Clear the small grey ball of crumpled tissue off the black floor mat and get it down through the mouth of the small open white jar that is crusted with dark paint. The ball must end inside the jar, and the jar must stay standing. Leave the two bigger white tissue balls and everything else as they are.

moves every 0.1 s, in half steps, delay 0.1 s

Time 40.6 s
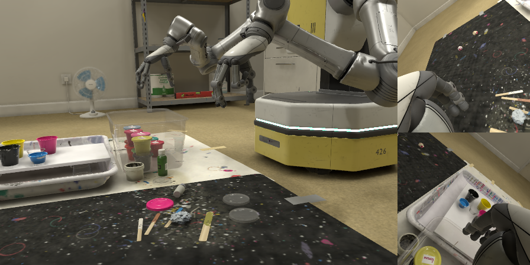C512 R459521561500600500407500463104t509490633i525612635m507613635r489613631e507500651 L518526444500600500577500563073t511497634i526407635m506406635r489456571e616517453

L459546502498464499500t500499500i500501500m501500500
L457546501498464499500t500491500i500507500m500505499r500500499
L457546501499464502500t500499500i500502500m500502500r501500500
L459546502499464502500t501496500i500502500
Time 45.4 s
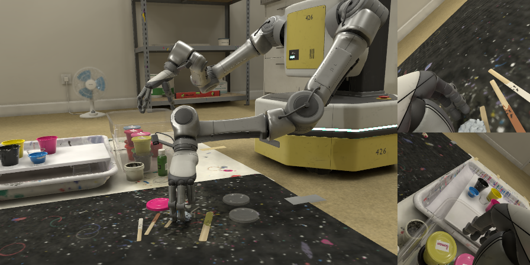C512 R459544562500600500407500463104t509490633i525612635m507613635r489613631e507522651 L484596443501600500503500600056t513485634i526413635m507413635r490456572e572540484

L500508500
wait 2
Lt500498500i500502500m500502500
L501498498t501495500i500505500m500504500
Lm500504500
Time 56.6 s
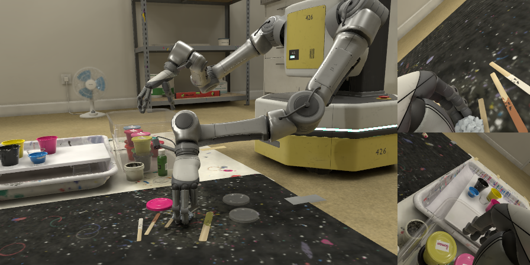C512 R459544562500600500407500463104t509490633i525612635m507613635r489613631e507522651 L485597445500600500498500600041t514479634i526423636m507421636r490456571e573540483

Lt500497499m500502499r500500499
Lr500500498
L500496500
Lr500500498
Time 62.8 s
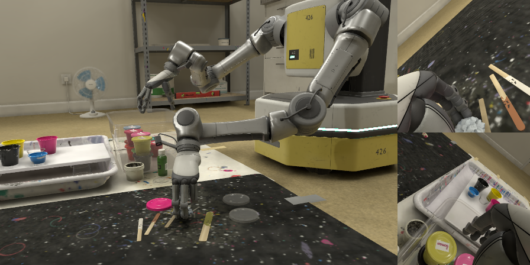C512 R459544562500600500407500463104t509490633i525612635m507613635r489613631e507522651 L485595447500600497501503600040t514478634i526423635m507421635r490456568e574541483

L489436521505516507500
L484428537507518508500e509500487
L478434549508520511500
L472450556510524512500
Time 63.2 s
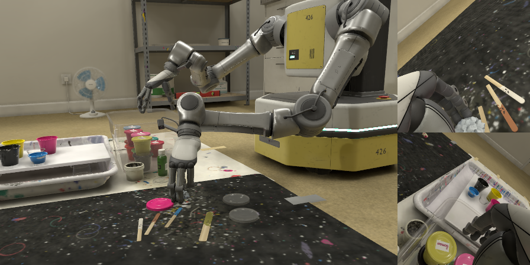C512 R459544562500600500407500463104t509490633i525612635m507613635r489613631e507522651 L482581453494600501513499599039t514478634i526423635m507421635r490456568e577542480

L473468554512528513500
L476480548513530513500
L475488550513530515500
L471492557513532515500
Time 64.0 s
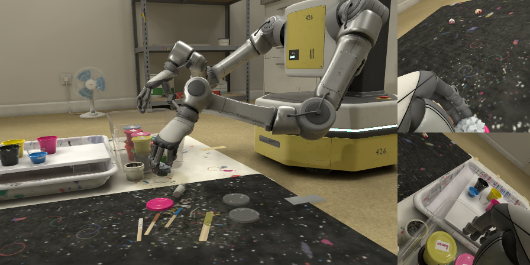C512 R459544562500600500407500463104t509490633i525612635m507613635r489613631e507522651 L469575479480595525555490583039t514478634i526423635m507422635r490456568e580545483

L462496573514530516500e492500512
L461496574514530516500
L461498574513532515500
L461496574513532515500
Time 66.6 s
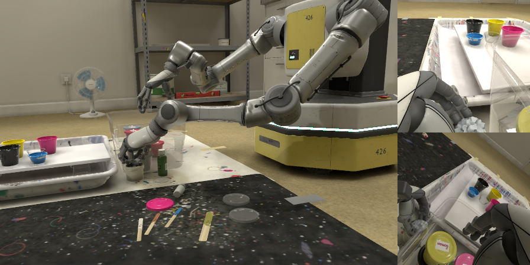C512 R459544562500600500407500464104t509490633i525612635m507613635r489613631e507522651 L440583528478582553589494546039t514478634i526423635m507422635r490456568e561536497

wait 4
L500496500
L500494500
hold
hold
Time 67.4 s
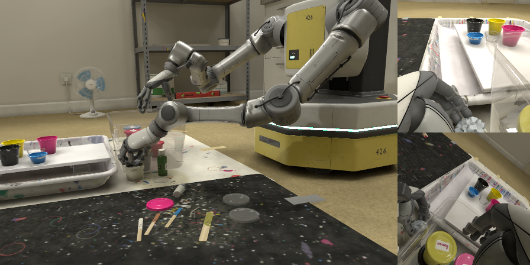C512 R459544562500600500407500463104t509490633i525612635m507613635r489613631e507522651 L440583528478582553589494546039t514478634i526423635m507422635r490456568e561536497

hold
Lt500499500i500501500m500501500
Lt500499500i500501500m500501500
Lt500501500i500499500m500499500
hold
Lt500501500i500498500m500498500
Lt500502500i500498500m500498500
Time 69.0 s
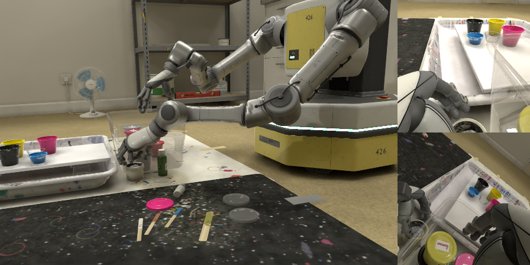C512 R459544562500600500407500463104t509490633i525612635m507613635r489613631e507522651 L440581527478582553589494546059t512487634i526412635m507411635r490456571e562536496

L522446460
L535448444e530500435
L540458433
L539470435
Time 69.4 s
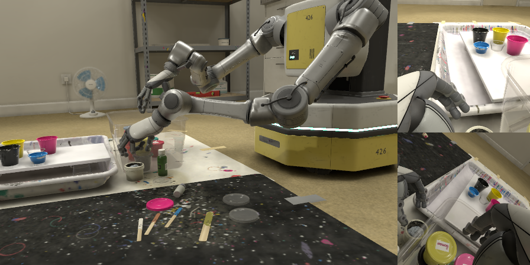C512 R459544562500600500407500463104t509490633i525612635m507613635r489613631e507522651 L445572520477582553589495546059t512487634i526412635m507411635r490456571e566536488

L534476445
L523484462
L512492481500502500500
hold
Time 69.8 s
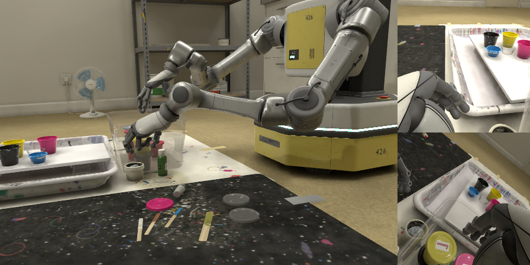C512 R459544562500600500407500464104t509490633i525612635m507613635r489613631e507522651 L452567508478582553589495546059t512487634i526412635m507411635r490456571e573536477

hold
hold
hold
hold
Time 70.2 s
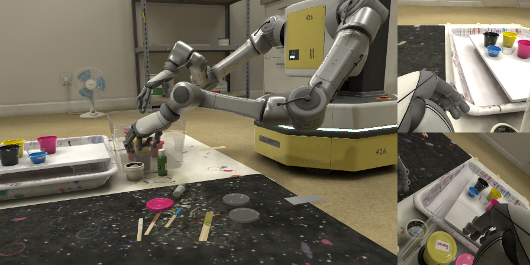C512 R459544562500600500407500463104t509490633i525612635m507613635r489613631e507522651 L452567508478582553589494545059t512487634i526412635m507411635r490456571e573536477

hold
hold
hold
hold
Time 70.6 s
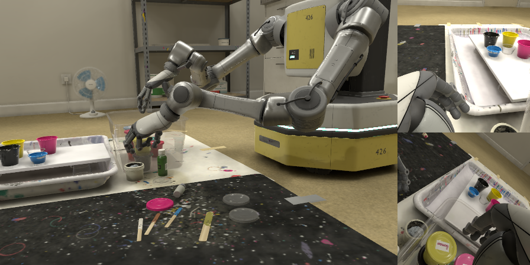C512 R459544562500600500407500463104t509490633i525612635m507613635r489613631e507522651 L452567508478582553589494545059t512487634i526412635m507411635r490456571e573536477

hold
hold
hold
hold
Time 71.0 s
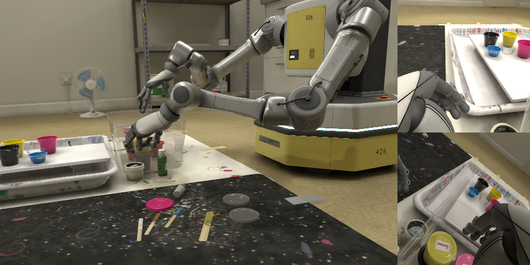C512 R459544562500600500407500463104t509490633i525612635m507613635r489613631e507522651 L452567508478582553589494545059t512487634i526412635m507411635r490456571e573536477

done
